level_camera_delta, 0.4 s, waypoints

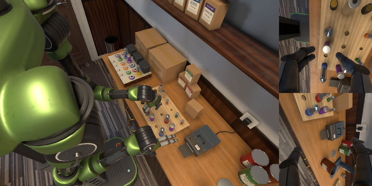R 107 789 239, 64 73 24, 69 -68 26, 126, tips 0 -75 146, 12 74 147, -12 74 147. L 64 860 486, -6 100 -2, 88 6 46, 54, tips 0 36 145, 12 -35 146, -12 -35 147. Base. Camera 996, -2 81 59, 100 2 0

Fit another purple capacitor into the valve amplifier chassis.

R500500500i500500500m500500500 L507529494499501499501t500500500i500500500m500500500 B500500500
